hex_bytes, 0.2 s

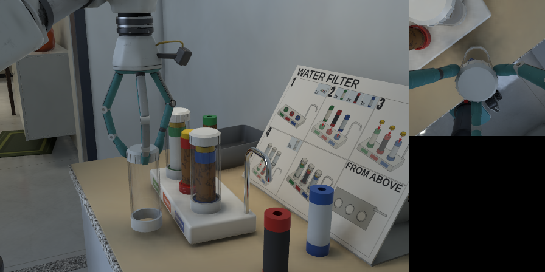R -112 250 733, 0 100 0, -71 0 -70, 50, tips 0 -32 199, 27 16 199, -27 15 199. Base. Camera 409, 0 29 96, 100 1 0

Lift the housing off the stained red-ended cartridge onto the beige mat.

8007FC86D800800800CCC800800800800800800800800800800800800
